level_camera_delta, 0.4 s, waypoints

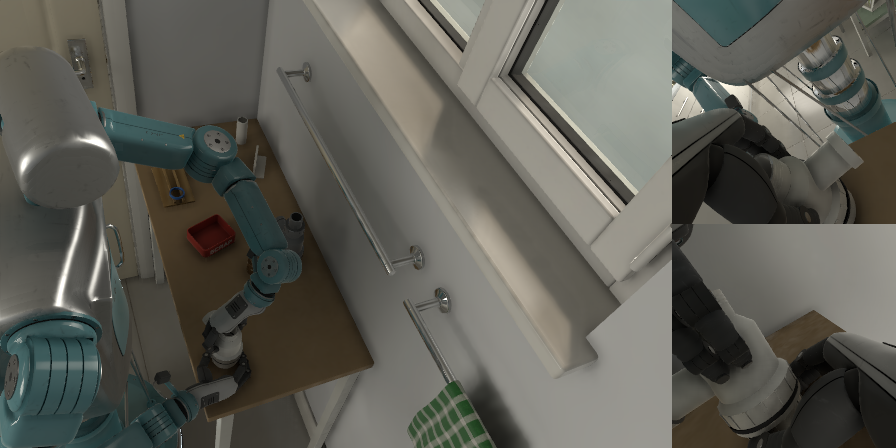R -28 1169 566, 6 31 95, 100 0 -6, 51, tips 17 12 124, 21 78 125, 4 79 126. L -31 1091 574, 0 100 0, 76 0 64, 49, tips 17 -15 125, 21 -78 125, 4 -80 125. Base. Camera 1949, 14 76 64, 98 -19 0

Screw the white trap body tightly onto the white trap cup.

R500500501500500500485t502541488i500474494m500487496 L499499500500553501485t500461488i499526494m501516496
